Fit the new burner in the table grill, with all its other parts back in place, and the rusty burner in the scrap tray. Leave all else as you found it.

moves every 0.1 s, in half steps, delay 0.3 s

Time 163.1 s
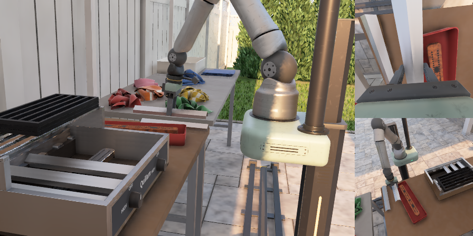C515 R497594617491600502478500403050e545460592

R495480398
R495482398
R493484398
R493486398
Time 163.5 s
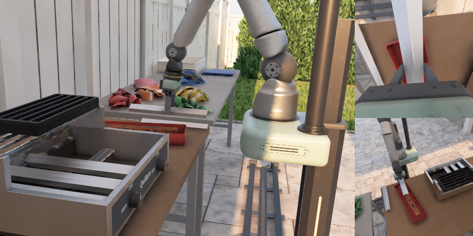C515 R496588594491600502478500403050e547453577

R490488396
R488492397
R486494397
R484494397
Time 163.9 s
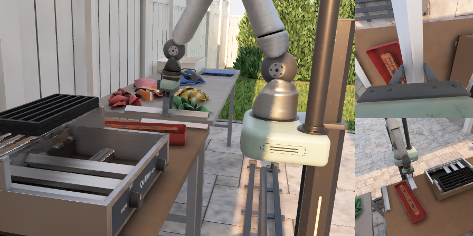C515 R494585571491600502477500403050e548450564

R484496397
R482498397
R481498399
R477498401
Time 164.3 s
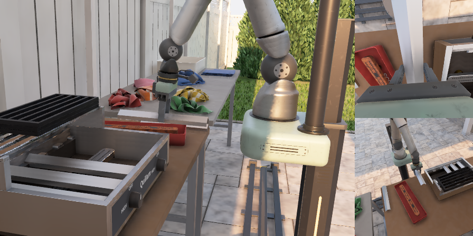C515 R492583548492600502478501403050e547450554

R459498409
R442500418
R425500431
R414498442
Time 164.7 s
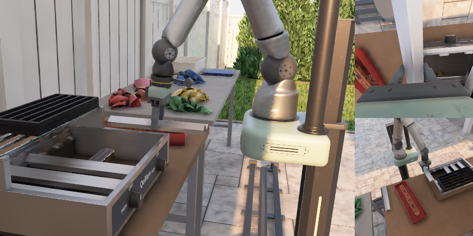C515 R487583525492600502478501403050e543452543

R408498453
R407498459
R413498464
R426498469
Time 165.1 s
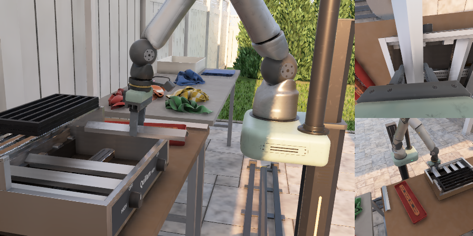C515 R471583509492600502478501403050e533460536

R444498476
R461498485
R477500492
hold
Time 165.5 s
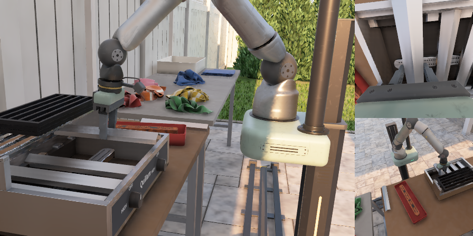C515 R452583501492600502478500403050e522470532

R500498500
R500498500
hold
hold
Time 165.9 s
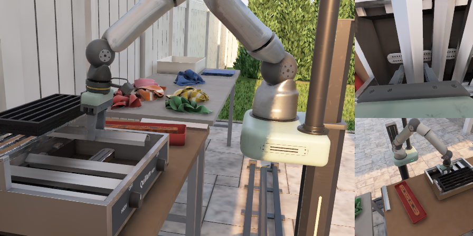C515 R447583498492600502478500403050e518473530

hold
R500510500
R500524500
R500534500
R500536500
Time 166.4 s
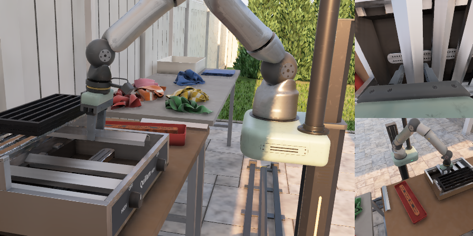C515 R447583498491600502478500403050e518473530

R500536500
R500532500e486516503
R500528500
R500526502
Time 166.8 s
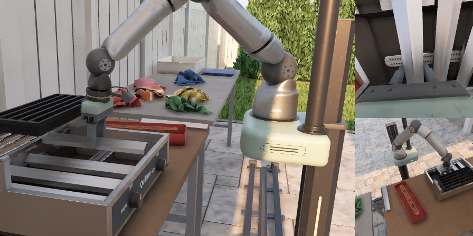C515 R446590498492600502478500403050e516477529

R500514500
R500504500
hold
hold
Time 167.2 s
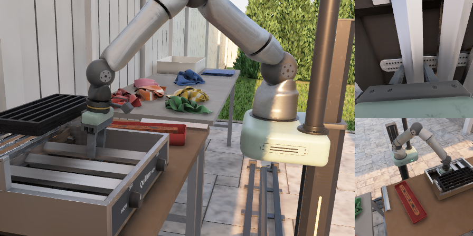C515 R446597498492600502478500403050e513480529

R500500500500500500510
R500500500500500500508
hold
hold
hold
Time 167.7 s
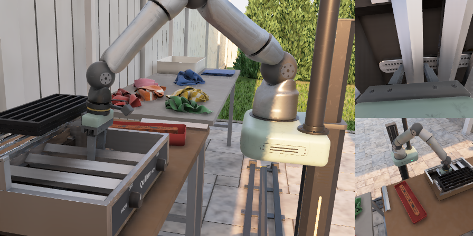C515 R446598498491600502478500403060e513481529

hold
R502488500
R502472500
R502452504
R505438514
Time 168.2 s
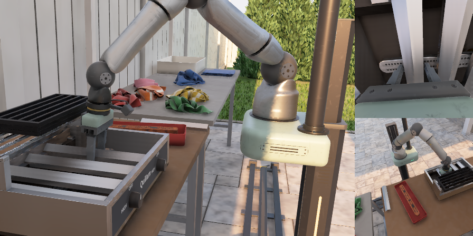C515 R446598498492600502478500403058e513481529

R516446533
R528464556
R538482577
R545496591
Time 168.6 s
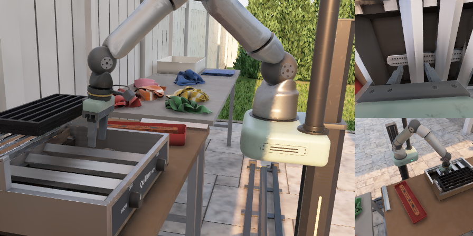C515 R448586500491600502478500402058e517475531

R545502595
R545504595
R547504595
R547504595
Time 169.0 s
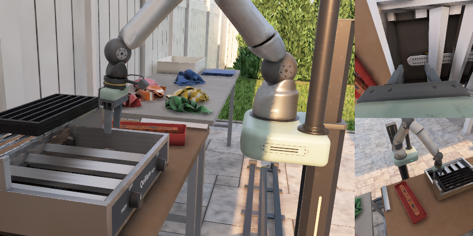C515 R456583518491600502478500402058e524466540

R547506595
R547506595
R547504595
R547504595
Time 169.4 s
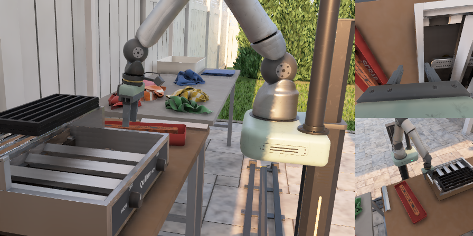C515 R467584540491600502478500402058e531459550

R545506595
R545506595
R547504595
R547506595
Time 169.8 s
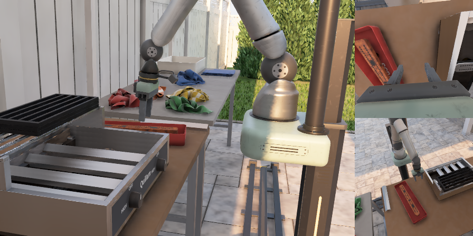C515 R477585561491600502478500402058e537455560

R545508595
R545506595
R547506593
R547508595
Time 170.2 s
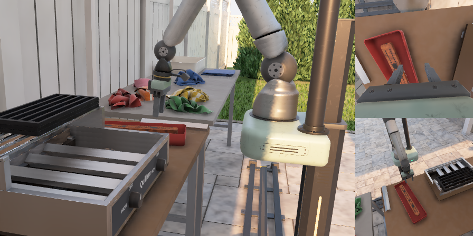C515 R487587583491600502478500402058e542454570

R547508595
R545508595500502500500
R545510595
R547512595
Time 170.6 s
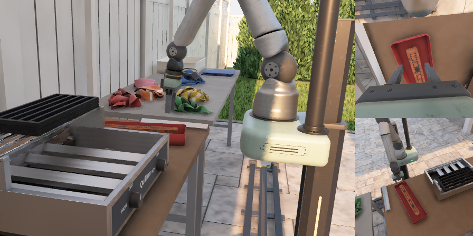C515 R498588604491600502478500402058e548454581

R547512595e530518558
R545514593
R540518585
R535518572
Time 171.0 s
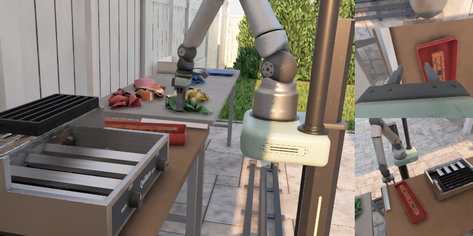C515 R508591625491600502477499403058e553457593

R528518552
R519518535
R507514518
R502506506
